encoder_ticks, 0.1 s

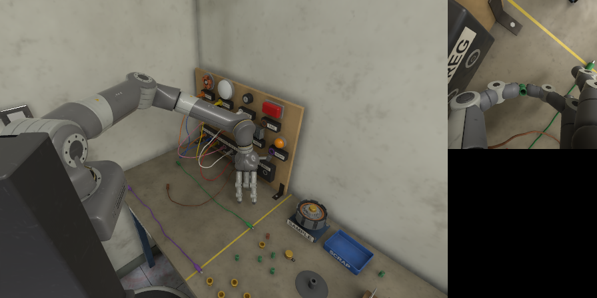R joints 10 92 -65 84 -85 -65 -50, 398 -505 55, -18 -16 -97, -93 36 11, 8, tips 0 -16 157, 30 94 176, 0 15 159, -30 94 176. Torso joints 929. Base. Camera -367 -329 798, 82 -6 -58, -7 -100 0
2159,3090,1306,3006,1080,1306,1481,8,0,-16,157,30,94,176,0,15,159,-30,94,176,929,0,0,2048

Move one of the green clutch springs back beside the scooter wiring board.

2167,3114,1319,2955,1072,1309,1530,0,0,-12,155,30,94,176,0,8,156,-30,95,176,929,0,0,2048
